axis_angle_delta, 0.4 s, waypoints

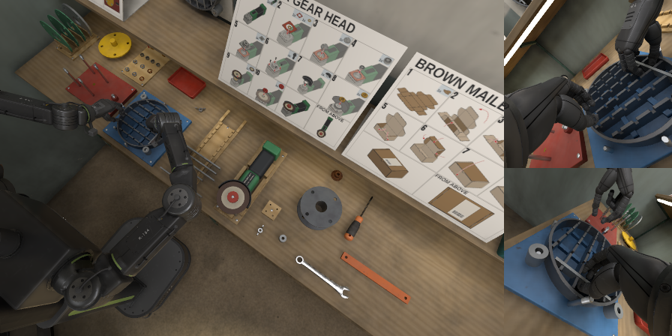R 551 77 47, 0 4 -100, 3 100 4, 13, tips 14 28 103, 20 56 105, 6 53 105, -8 34 55, -18 32 50. L 503 216 98, 18 -1 -98, -98 1 -18, 15, tips 13 -26 104, 20 -53 105, 5 -53 105, -8 -34 55, -18 -33 50. Base. Camera 345 -504 1013, 29 18 -94, 57 -82 2

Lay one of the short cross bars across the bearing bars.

right position: 0.1 -0.4 2.3; rotation: 1.00 0.01 -0.09 0.6; gripper: 4.9; thumb: -0.2 -2.6 0.0; index: 0.1 1.3 -0.1; middle: 0.0 1.2 0.0; ring: 0.0 0.0 0.0; little: 0.0 0.0 0.0
left position: 0.0 -0.1 0.0; rotation: 0.98 0.20 -0.01 0.1; thumb: 0.0 0.0 0.0; index: 0.0 0.0 0.0; middle: 0.0 0.0 0.0; ring: 0.0 0.0 -0.1; little: 0.0 0.0 0.0
base: 0.0 0.0 0.0
